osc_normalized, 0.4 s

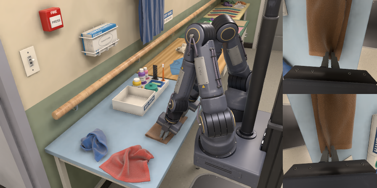R 317 -65 26, 33 0 -94, 94 0 33, 8. L 322 153 27, 34 0 -94, -94 0 -34, 7. Base. Camera -128 1002 830, 48 -72 -50, -84 -53 -4

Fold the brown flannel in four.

[-0.009, 0.005, -0.003, 0.001, -0.001, 0.000, 0.63, -0.009, 0.000, -0.005, -0.002, 0.004, -0.001, 0.62, 0.000, 0.000, 0.000]
